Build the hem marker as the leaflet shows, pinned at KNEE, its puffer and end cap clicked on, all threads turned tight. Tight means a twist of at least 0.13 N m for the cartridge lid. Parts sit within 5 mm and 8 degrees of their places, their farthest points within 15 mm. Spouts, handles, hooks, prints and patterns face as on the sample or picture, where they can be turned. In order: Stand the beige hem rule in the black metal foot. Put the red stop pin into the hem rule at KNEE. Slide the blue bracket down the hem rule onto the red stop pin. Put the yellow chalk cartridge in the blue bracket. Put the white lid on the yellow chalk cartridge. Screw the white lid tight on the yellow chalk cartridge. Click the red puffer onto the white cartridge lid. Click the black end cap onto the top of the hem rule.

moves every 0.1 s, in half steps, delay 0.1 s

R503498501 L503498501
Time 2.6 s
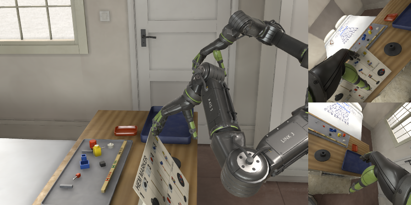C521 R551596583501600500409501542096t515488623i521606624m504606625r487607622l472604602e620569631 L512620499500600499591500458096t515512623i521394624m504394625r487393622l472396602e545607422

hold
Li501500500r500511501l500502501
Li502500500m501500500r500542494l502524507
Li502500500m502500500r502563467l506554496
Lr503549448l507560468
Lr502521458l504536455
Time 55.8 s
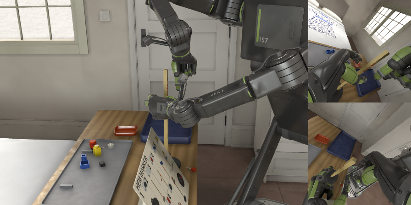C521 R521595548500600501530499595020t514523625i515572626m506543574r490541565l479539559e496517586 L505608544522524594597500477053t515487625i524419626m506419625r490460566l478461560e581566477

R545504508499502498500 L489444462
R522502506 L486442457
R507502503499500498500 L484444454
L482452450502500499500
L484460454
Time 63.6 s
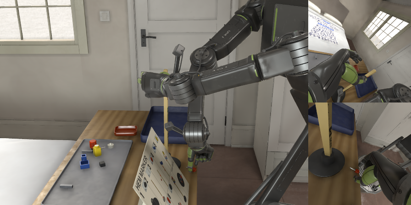C521 R530671537485598509553500585020t514522625i515572626m506543574r490541565l479539559e540583568 L501584525522524595597500477053t515487625i524419626m506419625r490460566l478461560e579550456

R497514499e512512493
R498514501e514510492
R498514501e514510492
R497512499e514510492
R498502501e500496496 L494504501
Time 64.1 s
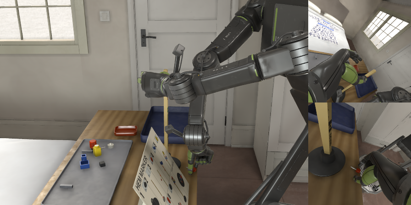C521 R530673537485598509553500585020t515523624i515572626m506543574r490541565l479539559e543586568 L501584525522524595597500477053t515487625i524419626m506419625r490460566l478461560e579550456

Ri500499500
Rt500499500
hold
hold
hold
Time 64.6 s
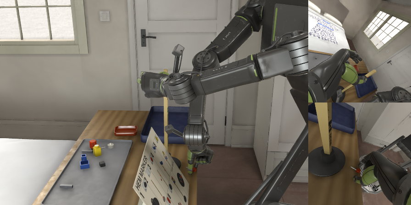C521 R530673537485598509553501585020t515522625i515572626m506543574r490541565l479539559e542586568 L501584526522524595597500477053t515487625i524419626m506419625r490460566l478461560e579550457

R496504500t500506500i500494500 L496502500
hold
Rt500505500i500494500
Rt500505500i500494500
Rt500505500i500494500
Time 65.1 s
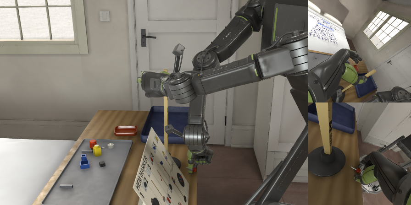C521 R530673537485598509553501585014t515526625i515567626m506543574r490541565l479539559e542586568 L501584526522524595597500477053t515487625i524419626m506419625r490460566l478461560e579549456

Rt500505500i501493500
Rt500505500i501493500
Rt500505500i501493500
Rt500506500i501493500
Rt500505498i500495498
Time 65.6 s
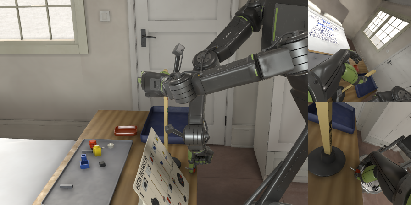C521 R530673537485598509553501585003t515532625i516558626m506543574r490541565l479539559e542586568 L501584525522524595597500477053t515487625i524419626m506419625r490460566l478461560e579549456

Rt500509497i501491496m501500498r500500498l500500499
Rt501513495i502488494m501500497r500500497l500500497
Ri502488496m500500497
Ri502489496m500500497r500500497l501501497
Rm500500497r500500497 L496504500
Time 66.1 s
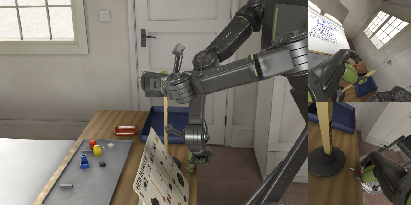C521 R530673537485598509553501585001t515534624i516556626m506543571r490541563l479539557e542586568 L501584526522524595597500477053t515487625i524419626m506419625r490460566l478461560e579550457

Rm500500497l501501498
Ri502488496m500500497r500500497l500500498
hold
Rm500500497r500501497l500500498
hold
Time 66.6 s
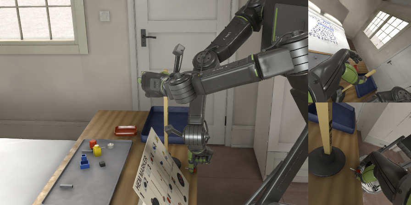C521 R530673537485598509553500585001t515534624i516556626m506543567r490541559l479540553e542586568 L501584526522524595597500477053t515487625i524419626m506419625r490460566l478461560e579550456

Rt502511497m500500497l500501498 Lt500495500i500505500m500505500
R498496501m500501498r499501499e499504503 L496512505502502503500
R498486501e493502511 L496522509504504507500t500498500i500501500m500501500
R508474505502498503500 L497534514504504507500t501494499i499503499m500502499r500500499l501499499
R518460510502494508500 L498540515502502508500t500498500i500502500m500501500r499500500l501500500
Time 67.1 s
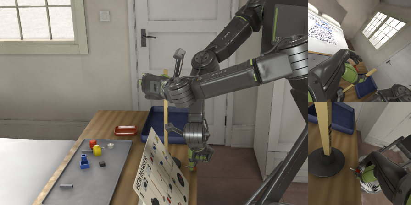C521 R530671537484598509553500585002t515533624i516556626m506544563r490542556l478541551e541586570 L501587527523523595597504476046t515483625i524423626m506423625r490460566l478461560e579552457

R534446517503486512500 L498544515500500504500t500494499i500504500m500503500r500500499l500500499
R546438522504482514500 L497548514499496498500t500502500i500499500m500500501r500500501l500500501
R547428521504482514500 L497548518496494493500i500499500
R540420516504484511500e474450495 L499548526495494491500
R522412510504490507500e472428480 L506550541496498493500
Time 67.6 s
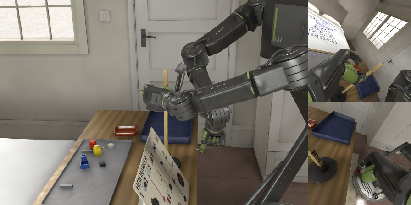C521 R541653542471595509540503592002t515533624i516556626m506545563r490542556l478541551e533580579 L502598531521524595597503478042t515481624i524425625m506424625r490460566l479461560e579560460

R507406503503494501500e472412472 L511554549
R495400499502496496500e475400473 L511552554497502499500
R487398498503498493500e482408481 L511546554
R477400500502498492500e487408487 L508536544500502500500
R468404501499496491500e490400492 L504528535
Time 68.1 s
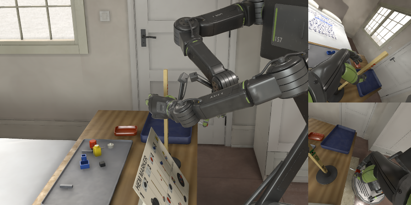C521 R542626543471595509535501594002t515533624i516556626m506545563r490542556l478541551e524557577 L506610544522525594597501477043t515482624i524424625m506424626r490460566l479461560e578567465

R454408502498492492500e492400502 L500522523e510506489
R445412505498490489500e495416515 L499516514e510506485
R440420508498490489500e501420518 L497508507e512504481
R438432509497492490500e507418512
R444450508499494494500e510432506
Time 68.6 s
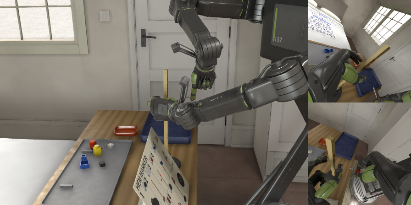C521 R529602544478598505528501596002t515533624i516556626m506545563r490542556l478541551e521533584 L507613549522525594597501477043t515482624i524424625m506424626r490460566l479461560e577570469

R451464508498496497500e512446500
R465484507e510464494
R477496504e509476488
R488502503e507488484
hold
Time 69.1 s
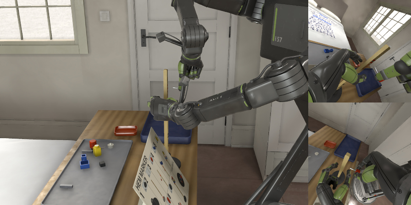C521 R520595545481598503526502597002t515533624i516556626m506545563r490542556l478541551e523521587 L507613549522525594597501477043t515482624i524424625m506424626r490460566l479461560e577570468

hold
R498502501
L494504501t500495500i500505500m500505500
R496502500 L492504502
R492502502 L489504502i500505500m500506500
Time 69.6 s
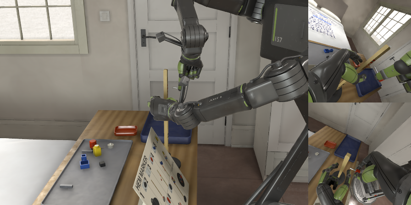C521 R520595545481598503526502597002t515533624i516556626m506545563r490542556l478541551e523521587 L507613549522525594597501477038t515480624i524427625m506427626r490460566l479461560e577570469

R490502503 L489504502t500496500i500505500m500506500
R490500506 Li500505500m500506500
R490500506 L496504500t500496500i500505500m500506500
R490500503 Lt500496500i500505500m500506500
R490502503 Lt500496500i500505500m500506500
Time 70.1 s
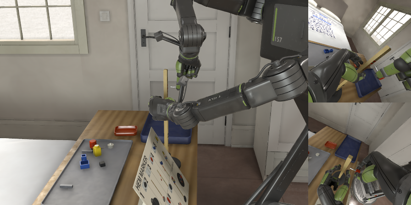C521 R519595546481598503526502597002t515533624i516556626m506545563r490542556l478541551e523520588 L506613549522525594597501477024t515474624i524435625m506436626r490460566l479461560e577570470

R492502502 Lt500496500i500505500m500506500
Lt500496500i500505500m500506500
Lt500496500i500505500m500506500
Lt500495500i500506500m500506499
Lt499500500i500506500m500501499
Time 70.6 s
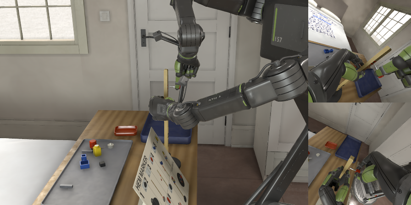C521 R518595547481598503526502597002t515533624i516556626m506545563r490542556l478541551e523520588 L506613549522525594597501477011t515469625i524443626m506444627r490460566l479461560e577570469

Li500506500
Lt500493498i499502499m500505498r500500499l500500499
Lt501488497i498503498m500507498r500500497l500500497
Lt502485496i498505497m500508497l501500497
R497502502 Lr500500497
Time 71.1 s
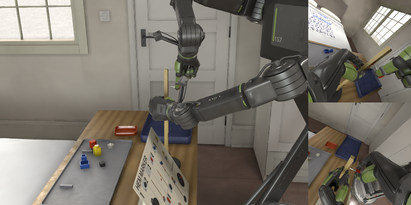C521 R518595547481598503526502597002t515533624i516556626m506545563r490542556l478541551e523520588 L506613549522525594597501477009t515469625i523445626m507445626r490460564l478461558e577570469

R495502503 Lr500500497l501499497
R494504506 Lr500500497
Lr500500497l500500498
R496504505 Lr500500497l500500498
hold
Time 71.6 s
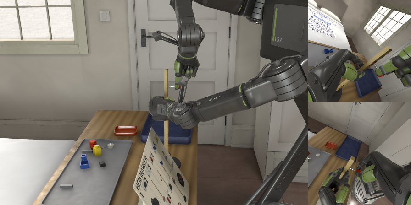C521 R518595547481598503526502597002t515533624i516556626m506545563r490542556l478541551e523520589 L506613549522525594597501477008t515468625i524445626m507445626r490460560l479460554e577570469

R497504502 Lr500499498l500499498
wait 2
Lr500499499l500499499
hold
R495502503
R492502502 Lr499499499
R488504503
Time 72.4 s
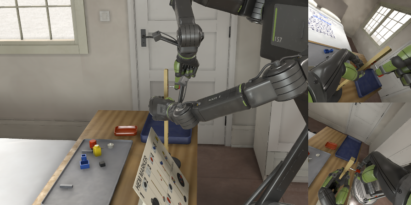C521 R517595548481598503526502597002t515533624i516556626m506545563r490542556l478541551e522520589 L506613549522525594597501477008t515468625i524445626m507445626r490458557l478458551e577570469

R488504503
R489502504t503512497m500501499r500501499l500501500
R490502503
hold
R498502501 L496504500
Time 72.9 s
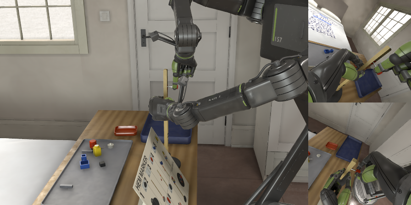C521 R516595548481598503526502597002t515534624i516556626m507545563r490543556l478542551e522521590 L506613549522525594597501477008t515468624i524444626m507445626r490458556l478458551e577570469

hold
hold
hold
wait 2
R493504500
R488504500
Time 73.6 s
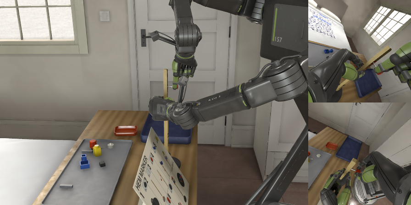C521 R516595548481598503526502597002t515533625i516556626m507546562r490543556l478542551e522521590 L506613549522525594597501477008t515468624i524445626m507445626r490458556l478458551e577570470

R487504501 L498504501
R488504503
R489502502 Lt502489497i499507497m498509496r500499499
R492502502500500500500
hold
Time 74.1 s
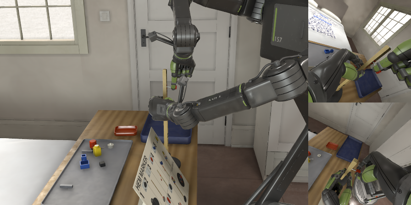C521 R514595548481598503526502597002t514534625i516556626m507546562r490543556l478542551e522521590 L506613549522525594597501477008t516467624i524444626m506444627r490457556l478458551e577570469

hold
R489502502t505516494i503484493 Lt502485495i498510496m500512494
R486502504t505517494i503483493 Lt503484495
R484504505
R484504505i502482493 Lm499513494
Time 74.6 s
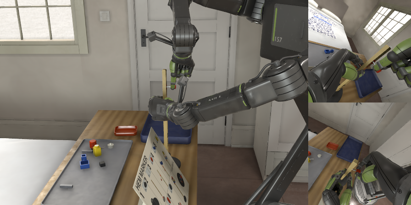C521 R514595548481598503525502597001t514534624i517556626m507546562r490543556l478542551e522521590 L506613549521525594597501477008t516466624i525443626m507444627r490457556l478458551e577570469

L502502503
hold
hold
R485502502t508518494i504480492 L504502502t502484494i496513495m498515492
R480502502t508520493i504479491 L505502501t502482494i496514495m498516492
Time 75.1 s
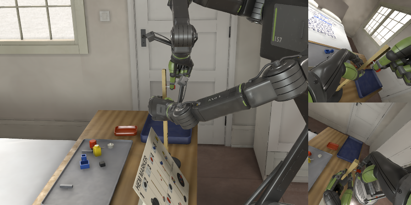C521 R513595549481598503525502597001t514535624i516556626m507545562r490543556l478542551e522521590 L506613549521525594597501478008t516465624i525443626m507443627r490457556l478458551e577570469

R482504501i503478490
hold
Ri504479490 Lt503482493
Lm497517491
Rt509524490i505476488
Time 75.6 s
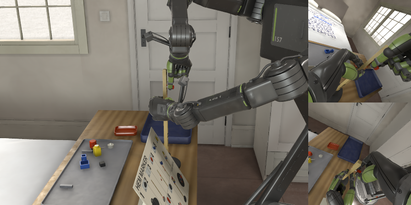C521 R511595548481598503525502597001t514534624i516556626m507545562r490543556l478542551e522521590 L506613549521525594597501478007t516465624i524443626m509443627r490457556l478458551e577570469

R489502504t509526489i504474487
R484502505t509527489i505473487
hold
hold
hold
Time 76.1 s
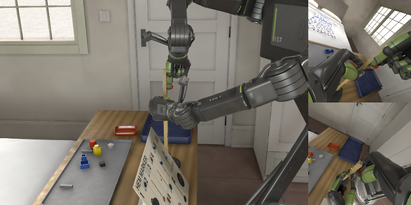C521 R511595549481598503525502597001t514534624i516556626m507545562r490543556l478542551e522521590 L506613549521525594597501478007t516465624i524443626m510443627r490457556l478458551e577570469

R492504502 Lt503482493m495518490
R495504503t508521492i504479491 L498504504t503486495i498510496m496515492
R497504502t503507498i501493498 Lt501495499i499503499m499505498
R498504501t500499500i500501500 L497504502t500501500i500498500m501499500
R500504500t500497500i500503500 L496502500t500502500i500496500m500496500
Rt500495500i500504500 L495502499t500504500i500495500m501495500
R497502499t501489500i499512499m500499505r500498504l501498503 Lt500516499i500485499m500482498r500502504l501502502
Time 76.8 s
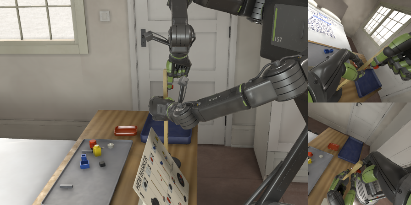C521 R511595549481598503526502597005t514532624i516558626m507545562r490543556l478542551e522521590 L506613549522525594597501477012t516468624i524442626m510442627r490457556l478458551e577570469

R497502499t501493500m500498507r500499504l500499503 Lt499521500i501479500m499479499r500501504l501502503
Ri499506500m500497506r500498507l500499504 Lt499514500r500502507l500502506
Rt501500500m500500505l500499502 Li500491500m497493500
Rm500500505r500500503l500500502 Lr500500503l500500503
Rt500501500m500501504r500500502l501498503 Li499500500r500500502l501500502
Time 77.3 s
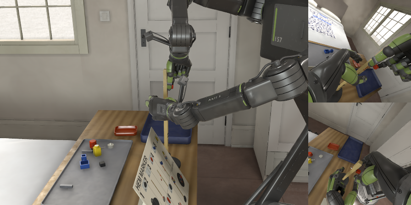C521 R511595548481598503526502597017t515524624i515569626m507543570r490540563l478540555e522521590 L506613549522525594597501477053t515487624i525420626m508420625r490460563l478461557e577570469

R498500501r500500502 Lm499500500r500500502
R502492499r500500502l501499503 Ll501500502
R506482499 Lr500500501l500500501
R511470498 Lr500500501
R512466497
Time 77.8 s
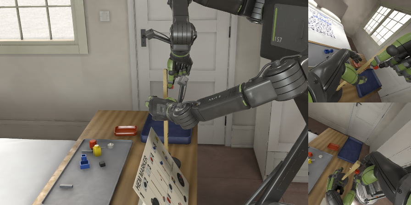C521 R512593548481598503525502597016t515525624i515569626m507544574r490541566l479539559e522520590 L506613549522525594597501477053t515488624i524419626m506419625r490460565l479461560e577570469

R510472497e514468485
R506482499e513470483
L496504500
hold
hold
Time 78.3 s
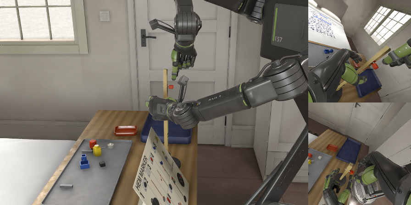C521 R515586548481598503525502597016t515525624i515569626m507544574r490541566l479539559e524514590 L506612548522525594597501477053t515488624i524420626m506419625r490460566l478461560e577570469

hold
Rt500499500i500501500m499500501
Rt500492502i501510502m499501508
Rt500480502i501522501m498509530
Rt500470499i504529499m498536546
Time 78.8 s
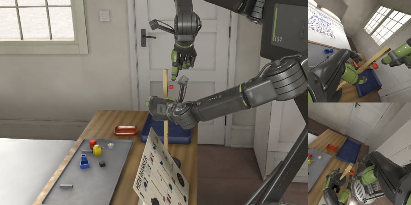C521 R515586548481598503526502597025t515520626i515576627m506544580r490541566l479539559e524515590 L506612549522525594597501477053t515488624i524420626m506419625r490460566l478461560e577570469

Rt500472497i507525497m499557539
Rm502545518
Ri504505498m503526502
Rm502512499
Ri501501500
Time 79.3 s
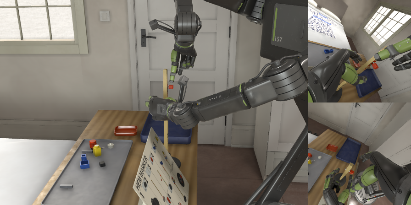C521 R515586548481598503526502597096t515488623i523605624m506602625r490541566l479539559e524515590 L506612549522525594597501477053t515488624i524420626m506419625r490460566l478461560e577570469

R497502502502498499500t500510501i501487501m500487500
R496500505503494498500t500511501i500484501m500487500
R496496509504488495500t500514501i500487500m500488500
R496492516505482492500t500512500i500489500m500488500
R497488523508476490500t500512500i500487500m500488500e516466495
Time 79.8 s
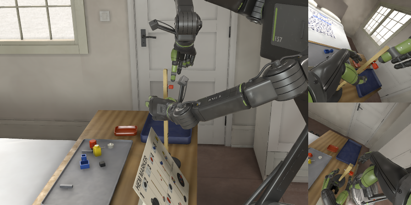C521 R515586549482598504521500598076t515500624i523590625m507592625r490541566l479539559e524514590 L506612549522525594597501477053t515488624i524420626m506419625r490460566l478461560e577570469

R495484526510470489500t500512500i500488500m500488500e519458496
R496482528512466488500t500511500i500495500m500495500e514466501
R497484530512466488500t500503500i500497500m500495500
R495486531512466488500t500503500
R492484530512466488500i500498500m500499500e516468504
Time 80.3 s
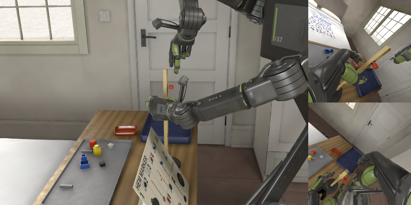C521 R516581557491599510490489599045t515516624i523576625m507577625r490541566l479539559e526508594 L506612549522525594597501477053t515488624i524420626m506419625r490460566l478461560e577570469

R486488527512466488500t501511498i500494499m500495499r500500498l500501499e521462499
R475496524512466488500t500503500i500498500m500498500r500499500l500501500
R457506526512466488500t500499500i500502500m500500501r500500501
R436518526512466488500m500502501r500500501l500500501
R421526524512466488500
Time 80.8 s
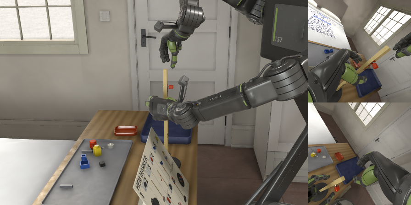C521 R510579564497598519457482589039t515520624i523574625m507574626r490540566l479540559e528504600 L506612548522525594597501477053t515488624i524420626m506419625r490460566l478461560e577570469

R415530521509466488500
R410532521509464488500
R410532521510464489500
R409532519510466489500e489526509
R411534518509466488500e484540516
